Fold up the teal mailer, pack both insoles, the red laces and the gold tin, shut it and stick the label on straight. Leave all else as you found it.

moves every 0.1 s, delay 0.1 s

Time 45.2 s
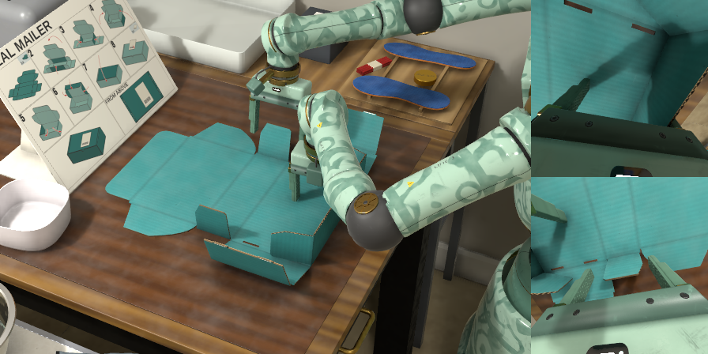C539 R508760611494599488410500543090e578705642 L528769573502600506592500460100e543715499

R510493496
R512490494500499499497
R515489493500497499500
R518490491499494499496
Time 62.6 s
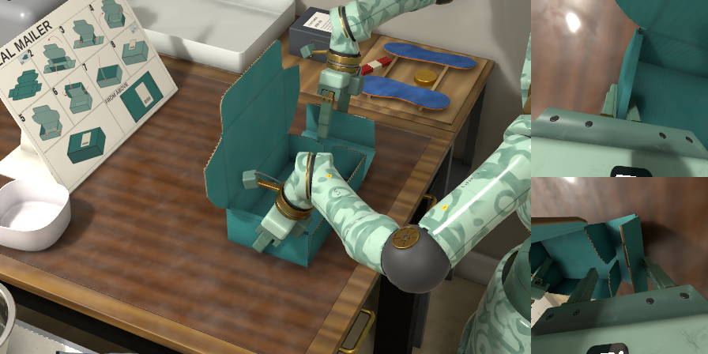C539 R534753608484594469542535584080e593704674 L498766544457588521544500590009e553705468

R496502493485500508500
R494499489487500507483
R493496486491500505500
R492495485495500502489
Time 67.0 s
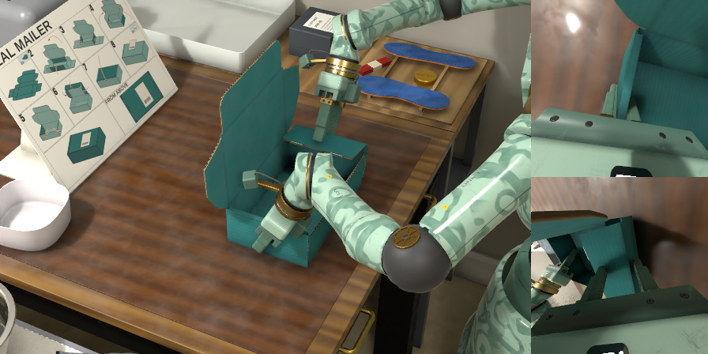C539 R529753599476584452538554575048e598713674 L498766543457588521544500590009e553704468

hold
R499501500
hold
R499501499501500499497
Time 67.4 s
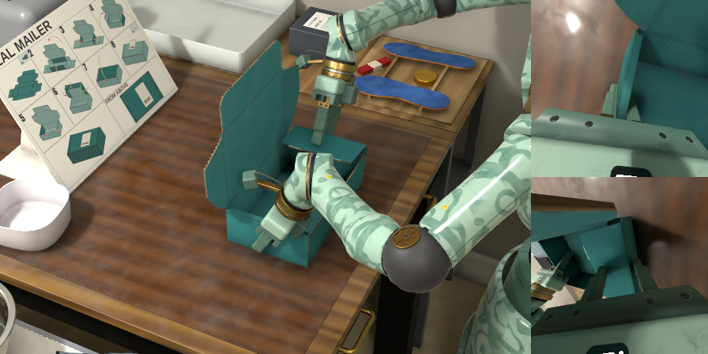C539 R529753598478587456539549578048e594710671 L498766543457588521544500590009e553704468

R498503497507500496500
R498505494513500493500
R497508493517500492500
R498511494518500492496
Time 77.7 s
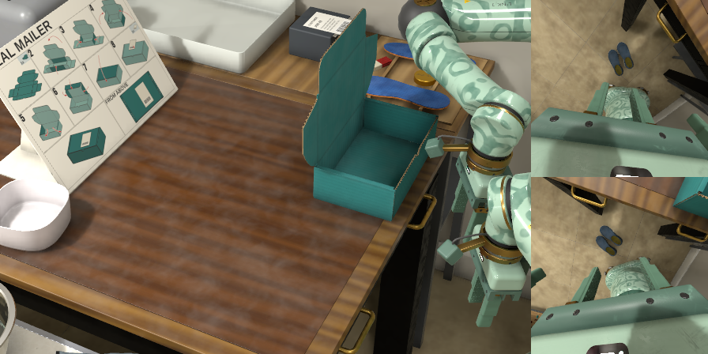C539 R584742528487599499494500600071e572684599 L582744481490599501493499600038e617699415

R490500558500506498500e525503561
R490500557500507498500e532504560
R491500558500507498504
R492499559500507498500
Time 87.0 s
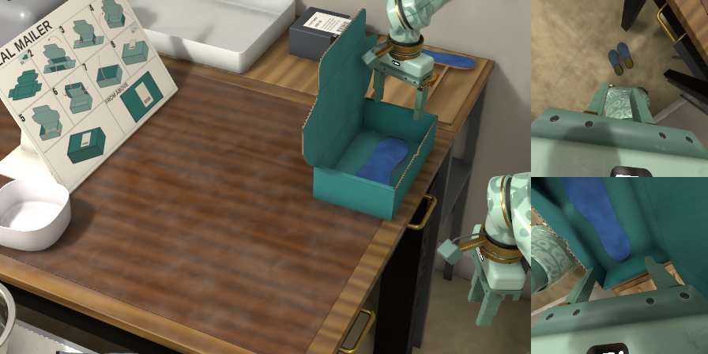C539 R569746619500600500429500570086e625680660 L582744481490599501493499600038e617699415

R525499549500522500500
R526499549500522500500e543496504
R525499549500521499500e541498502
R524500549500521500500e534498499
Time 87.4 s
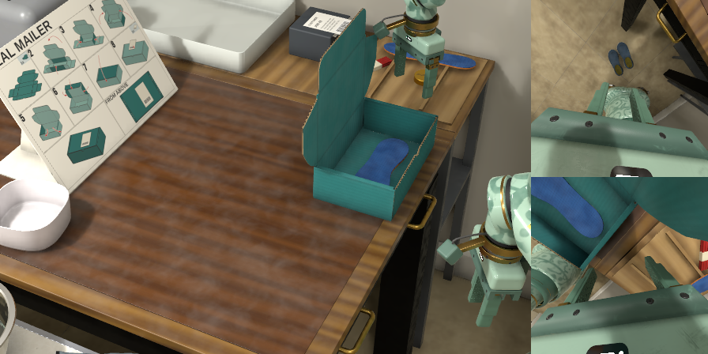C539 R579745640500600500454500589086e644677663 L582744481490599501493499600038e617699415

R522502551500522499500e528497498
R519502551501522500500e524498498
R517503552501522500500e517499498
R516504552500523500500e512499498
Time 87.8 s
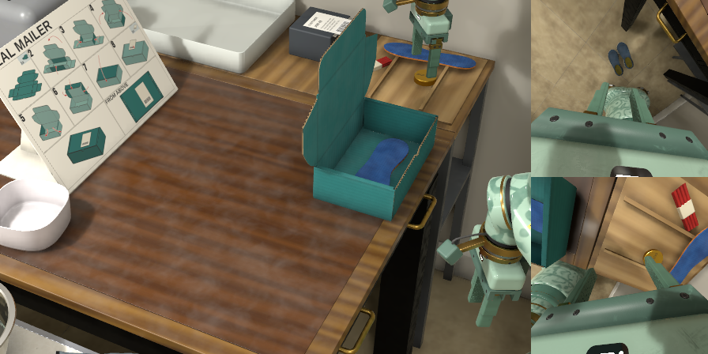C539 R587746661500600500484500599086e657676663 L582744481490599501493499600038e617699415

R515505552500523500500e506501499
R515504552501522500500e502501500
R516504552501522500500e500501500
R515506552501521500500e494502501
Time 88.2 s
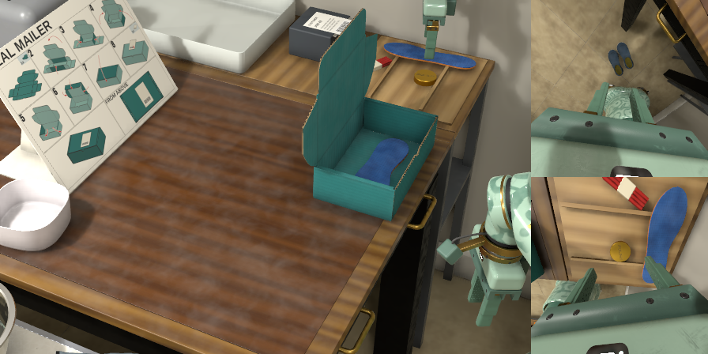C539 R595748686500600499521501598086e660676663 L582744481490599501493499600038e617699415

R514514547500518500500e489505502
R513521540500513500500e486506502
R508515524501507500500e491505501
R503505509
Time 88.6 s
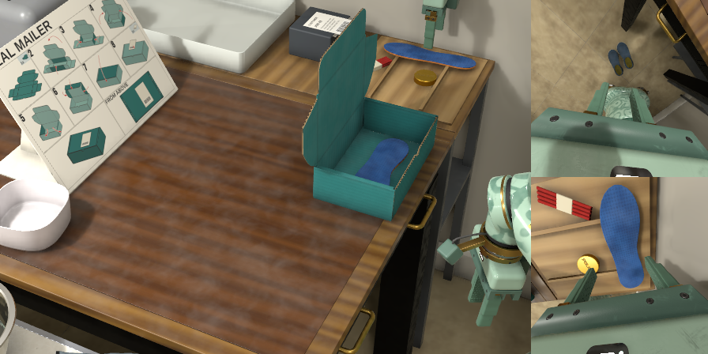C539 R600754702500600498540501592086e657678663 L582744481490599501493499600038e617699415

hold
hold
R499500500
hold
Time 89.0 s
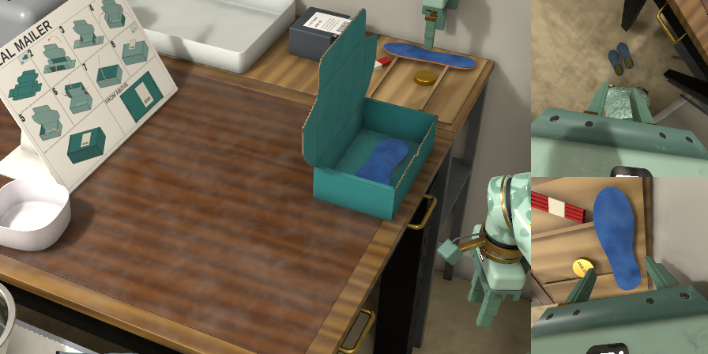C539 R600755703500600500541500591086e656679663 L582744481490599500493499600038e617699415

R499508502500499500505
R497523505
R496533505500499501500
R498533503501499501500
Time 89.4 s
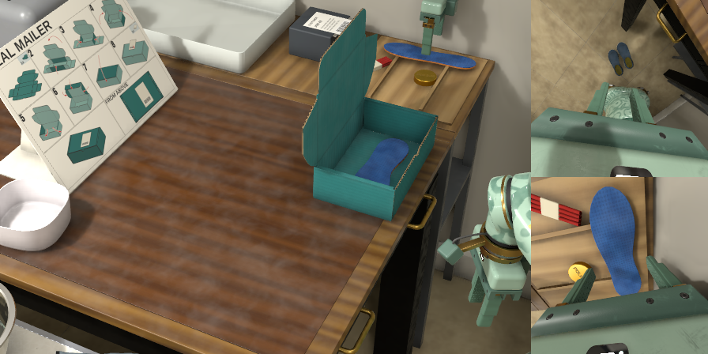C539 R599761704501600499540500592091e653680663 L582744481490599501493499600038e617699415

R500525501
R501514501
R500506500
R500503500
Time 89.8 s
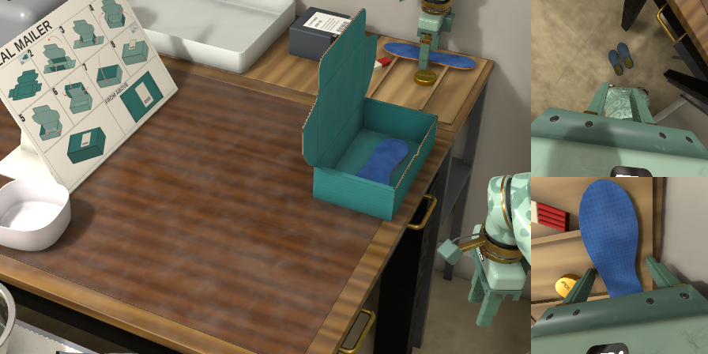C539 R599770705500600500539500592090e648682663 L582744481490599501493499600038e617699415

hold
hold
R500501500
R500500500499500500472
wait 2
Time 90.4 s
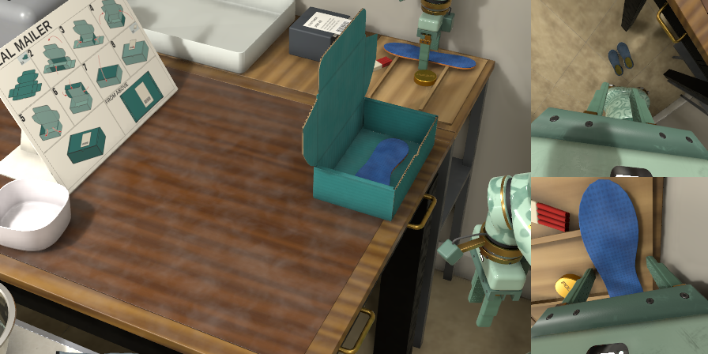C539 R599770705500600500539500592086e648681663 L582744481490599500493499600038e617699415

hold
hold
hold
R500478497500498501500
R500458491500496501500e527493499
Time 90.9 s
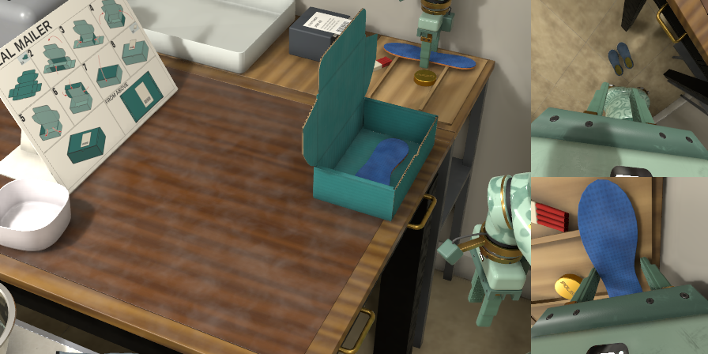C539 R599769705500600500539500592071e647682663 L582744481490599500493499600038e617699415

R501455477500489500500e531493498
R500466461500481499500
R499475452500476499500
R498478449500474499500
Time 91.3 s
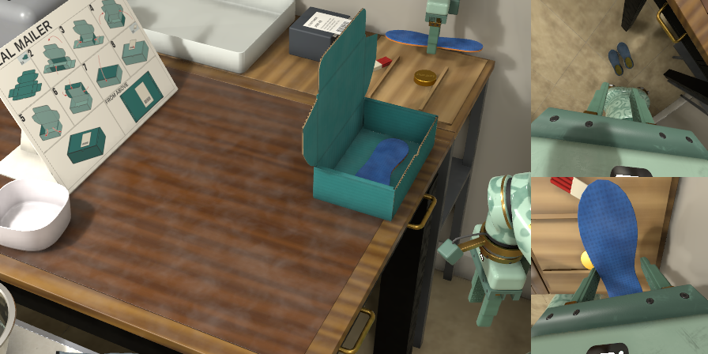C539 R598753693500600501520499598071e659678663 L582744481490599500493499600038e617699415

R495481448499474500500e514496497
R492484447499474500500e508499498
R486490447499474500500e497500501
R481494447500475499500e486500503
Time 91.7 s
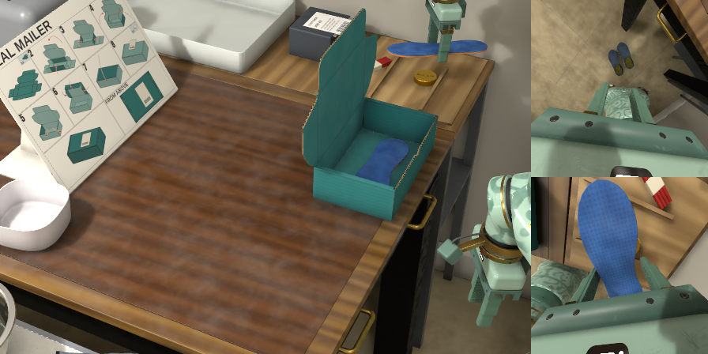C539 R596746671499600500483499599071e666676662 L582744481490599500493499600038e617699415

R478497448500476499500e477500504
R478499449500476500500e474503504
R477499449499476500500e470503504
R478498449499476500500e466503503
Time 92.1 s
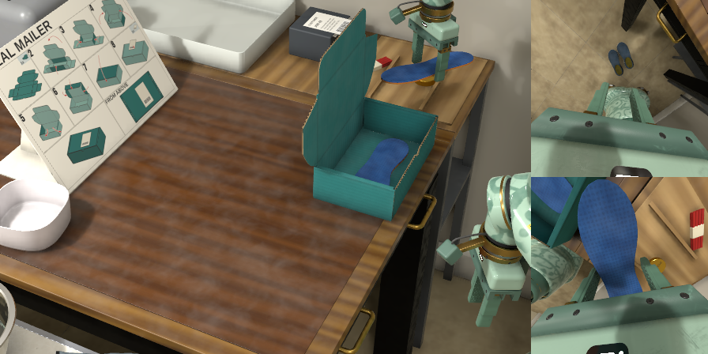C539 R587745650500600501450499587071e658676663 L582744481490599500493499600038e617699415

R478499449500476500500e461504501
R477499449500476500500e460505500
R477499449500477500500
R477499450499478501500
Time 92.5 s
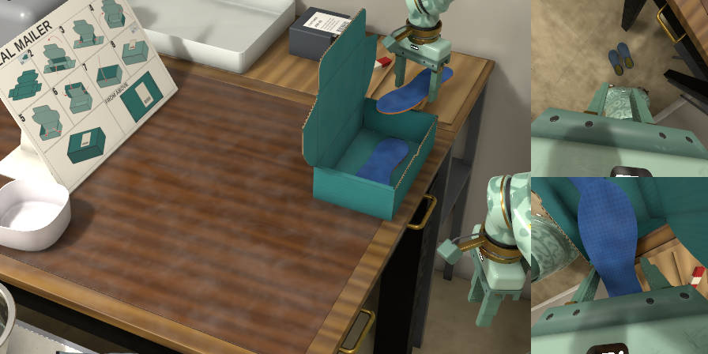C539 R577745628501600501424500564071e642678663 L582744481490599500493499600038e617699415

R474500452499482501500
R471501453499487500500
R467502455500493500500
R468503460
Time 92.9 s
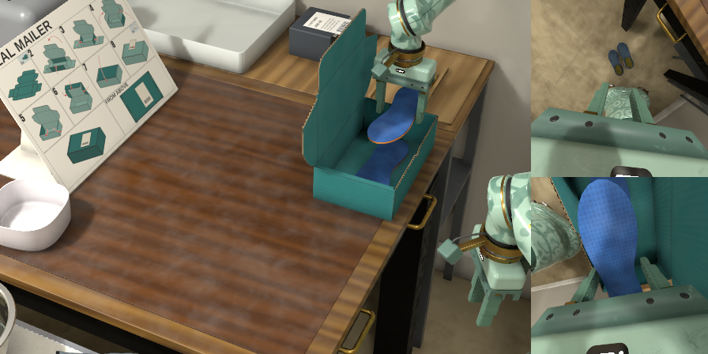C539 R564746606501600500410501544071e615681656 L582744481490599500493499600038e617699415

R479502476
R492500491
hold
hold
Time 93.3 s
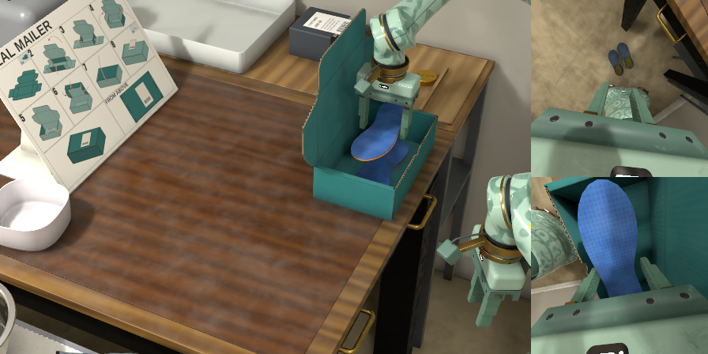C539 R559747599500600500410500544071e607682652 L582744481490599500493499600038e617699415

hold
hold
R501499502
hold
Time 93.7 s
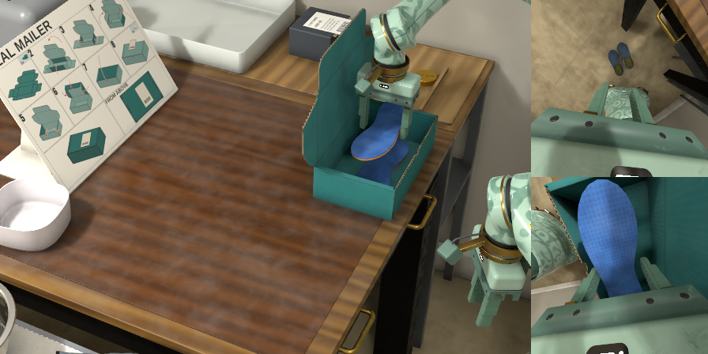C539 R559747599500600500410500544071e608682652 L582744481490599500493499600038e617699415

hold
hold
R501520500
R501541499
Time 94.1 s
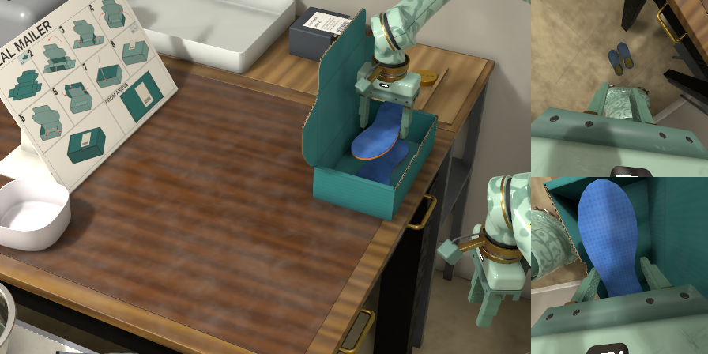C539 R559747600500600500410500544071e608682652 L582744481490599500493499600038e617699415

R500552499
R500549499e493514494
R501531499e495507496
R501513499500500501515
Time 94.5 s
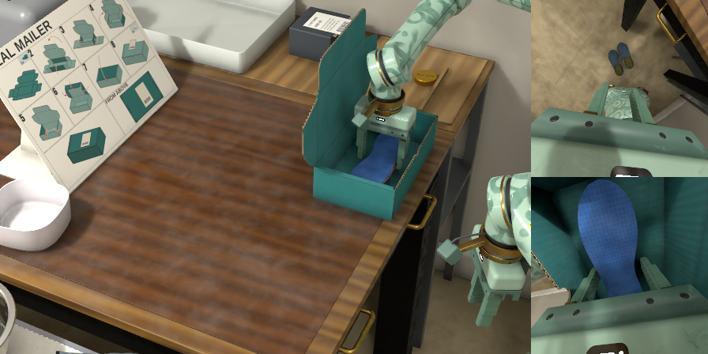C539 R559768599500600500410500544071e605688649 L582744481490599500493499600038e617699415

hold
hold
hold
R500496500
R501477500
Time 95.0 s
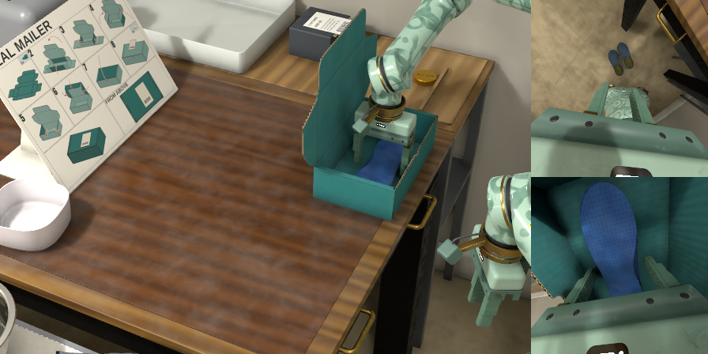C539 R559769599500600500410500544086e605688649 L582744481490599500493499600038e617699415

R501456501
R503446504500501500500
R506449510500502500493
R513467525500504499500
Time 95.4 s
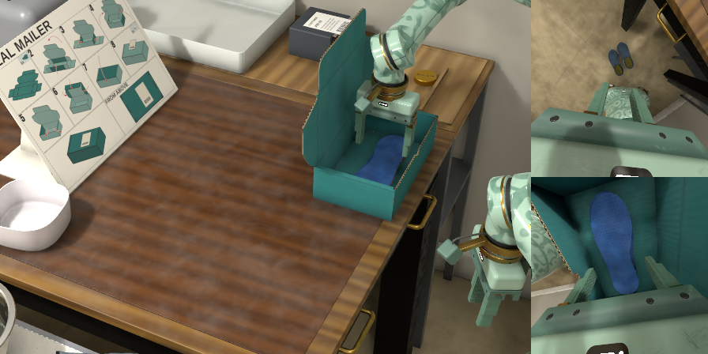C539 R559754600499600500411499545086e608684652 L582744481490599501493499600038e617699415

R520485541500507499494
R525495549500509499500
R527498550500509500494
R527499549500509500500
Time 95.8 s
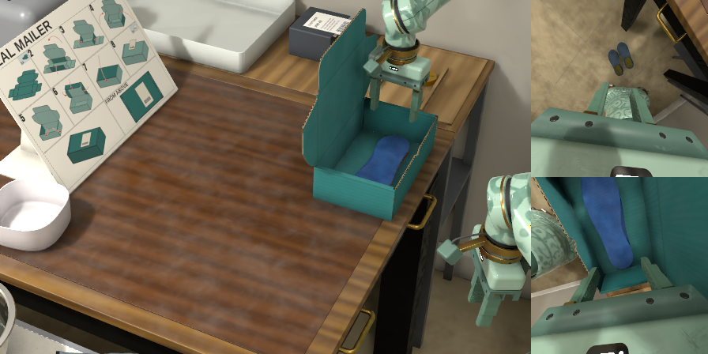C539 R566745615500600500415500553073e623680659 L582744481490599501493499600038e617699415

R526499550500509500494
R525498550500509500500e544497505
R525499550501508499494e540499502
R519500551501508499500e531500500
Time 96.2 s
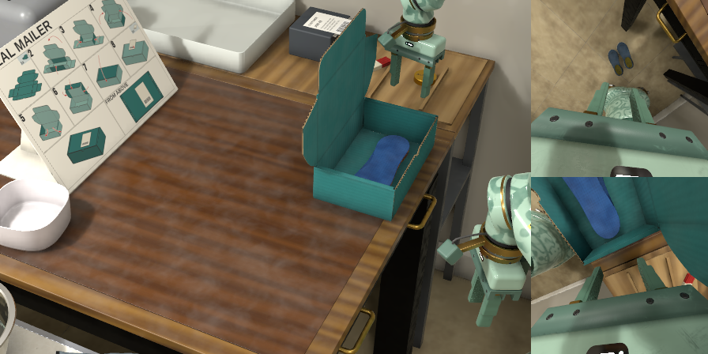C539 R577745636499600499423500563061e643678663 L582744481490599501493499600038e617699415

R511501553500508500496
R495501552500508500500
R483503550501507500496
R473504547501506500500
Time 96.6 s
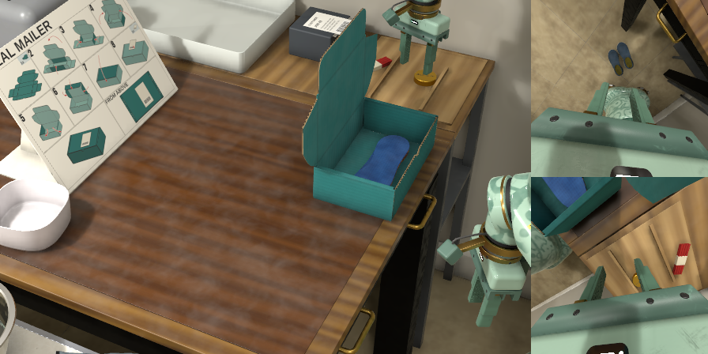C539 R581745657500600499430501572051e652677663 L582744481490599501493499600038e617699415

R470504547501505500497
R469504546501505500500
R470506545501505501500
R476514543501504501500
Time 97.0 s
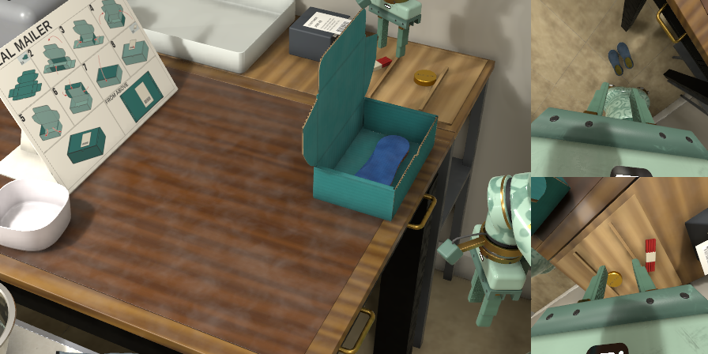C539 R569747677501600499436501577044e638679663 L582744481490599500493499600038e617699415

R485521538501503501500
R492516523
R497506509502500501497
hold
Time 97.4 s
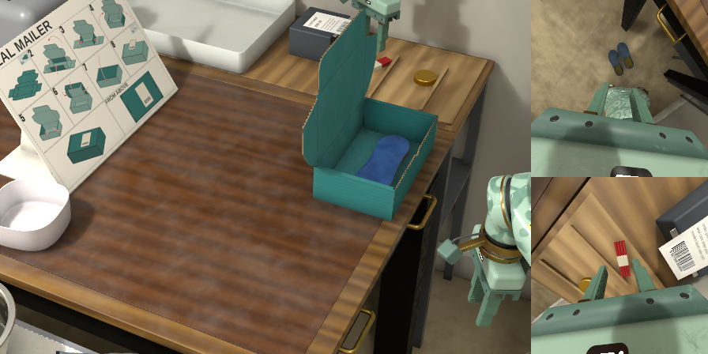C539 R562753692500600499440501580044e624682660 L582744481490599500493499600038e617699415

hold
R499500499
hold
hold
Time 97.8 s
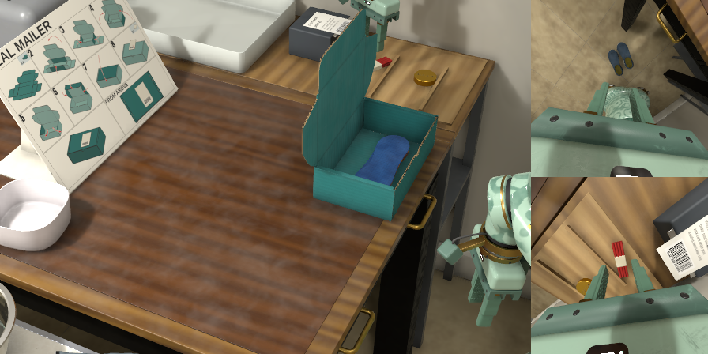C539 R562753692500600501440499580041e624682660 L582744481490599500493499600038e617699415

hold
hold
R500500499
hold
R500500499
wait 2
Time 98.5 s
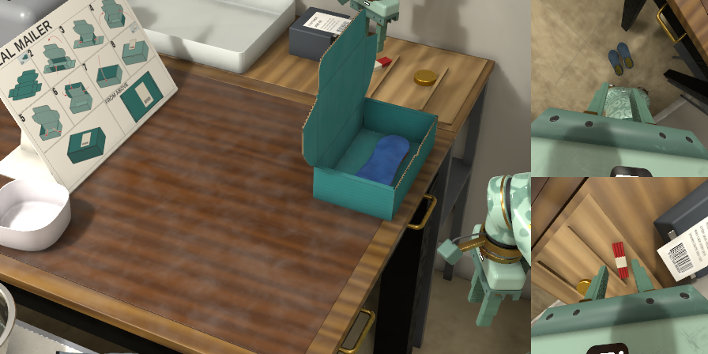C539 R562754692500600501440499580041e624682660 L582744481490599500493499600038e617699415

hold
R501516500499502499500
R500531500499503499500e484505495
R500536500
R500529501500501501500
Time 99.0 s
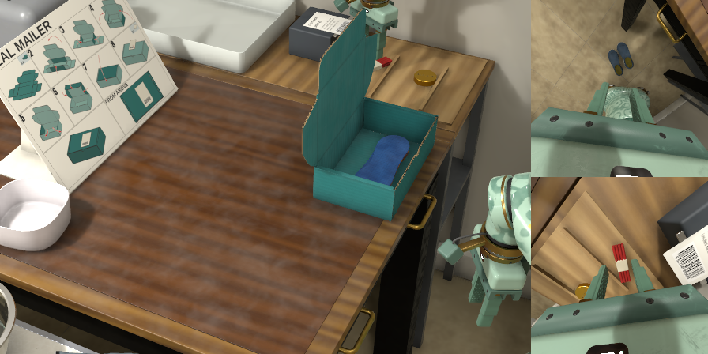C539 R562760692501600499441501581041e621683658 L582744481490599500493499600038e617699415

R502520501
R500509500
hold
hold
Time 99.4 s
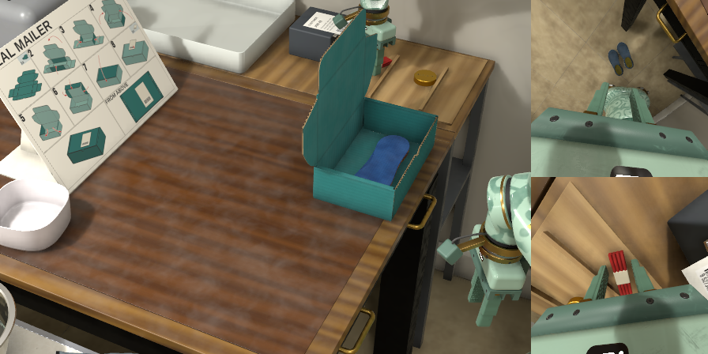C539 R562769692500600499442501581041e618685657 L582744481490599500493499600038e617699415

R501500500500500500472
hold
hold
hold
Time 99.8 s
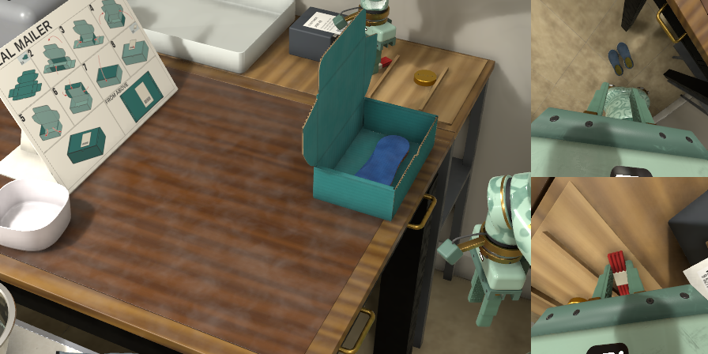C539 R562769692500600499442501581023e617686657 L582744481490599500493499600038e617699415

R500499500
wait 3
R502477497
R505457492
R513457478
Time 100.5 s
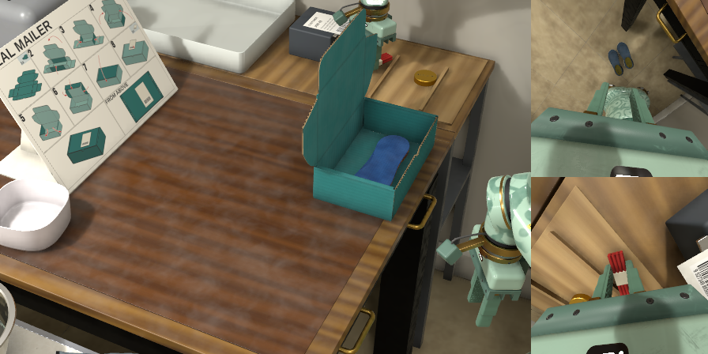C539 R562764691500600500442500581023e619684657 L582744481490599500493499600038e617699415

R521471463
R524480454
R526484452
R526485451e533498503
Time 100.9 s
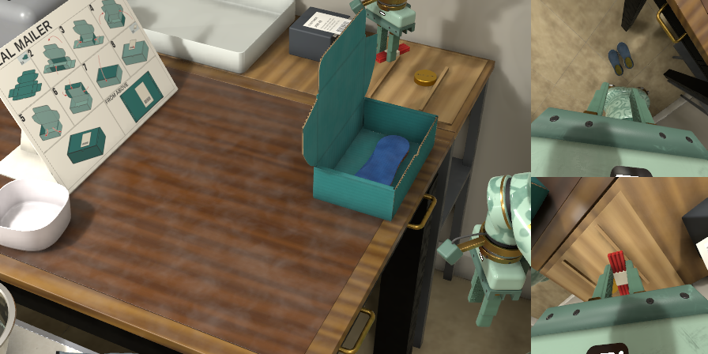C539 R572751674500600500442499581023e641678663 L582744481490599500493499600038e617699415

R525486450
R519487448
R511490446
R498493446
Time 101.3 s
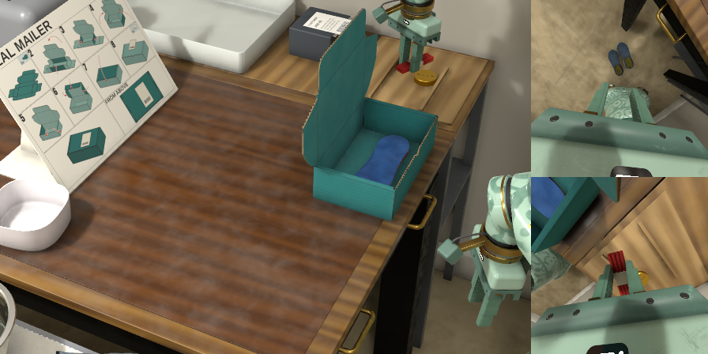C539 R579746655499600500442500581023e650677663 L582744481490599500493499600038e617699415

R487497446
R481499446
R479499446
R478498447
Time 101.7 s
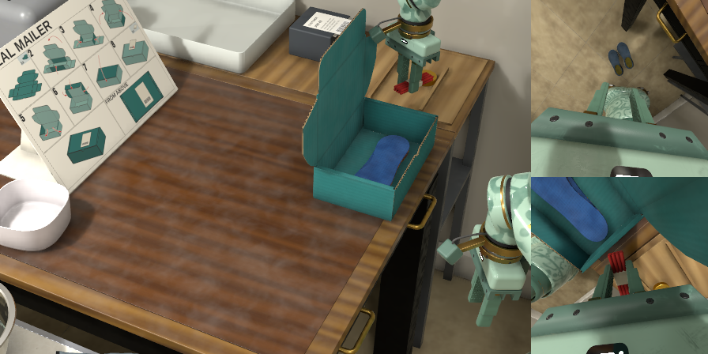C539 R574745633500600500442500582023e641677663 L582744481490599500493499600038e617699415

R478499448
R477500449
R474500450
R473501451e450505477
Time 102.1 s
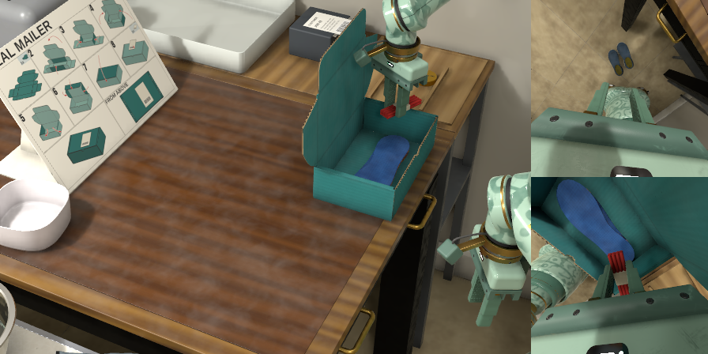C539 R565745611501600500442501581023e622680659 L582744481490599500493499600038e617699415

R472502452e452502474
R472501452
R474501454
R484501471
